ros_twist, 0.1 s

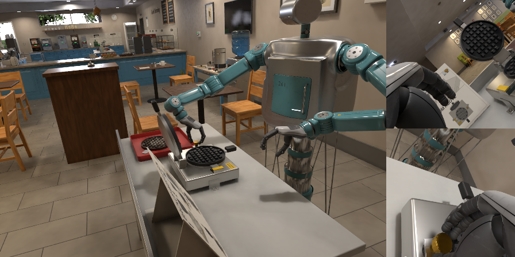R 472 -289 111, 0 1 -100, -55 83 1, 32, tips 15 24 124, 24 71 125, 7 70 125. L 409 134 188, 50 -29 -82, -71 41 -57, 58, tips 15 -10 124, 21 -83 125, 4 -83 126. Base. Camera 1175 740 652, -52 -78 -35, -81 58 -6

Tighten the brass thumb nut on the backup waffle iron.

right_twist: {linear: {x: 0.000, y: 0.000, z: 0.000}, angular: {x: 0.00, y: 0.00, z: 0.00}}
right_gripper: {position: 0.032}
right_thumb: {thumb_x: 0.000, thumb_y: 0.000, thumb_z: 0.000}
right_index: {index_x: 0.000, index_y: 0.000, index_z: 0.000}
right_middle: {middle_x: 0.000, middle_y: 0.000, middle_z: 0.000}
left_twist: {linear: {x: 0.000, y: 0.000, z: 0.000}, angular: {x: 0.00, y: 0.00, z: 0.00}}
left_gripper: {position: 0.058}
left_thumb: {thumb_x: 0.000, thumb_y: 0.000, thumb_z: 0.000}
left_index: {index_x: 0.000, index_y: 0.000, index_z: 0.000}
left_middle: {middle_x: 0.000, middle_y: 0.000, middle_z: 0.000}
cmd_vel: {linear: {x: 0.000, y: 0.000}, angular: {z: 0.00}}
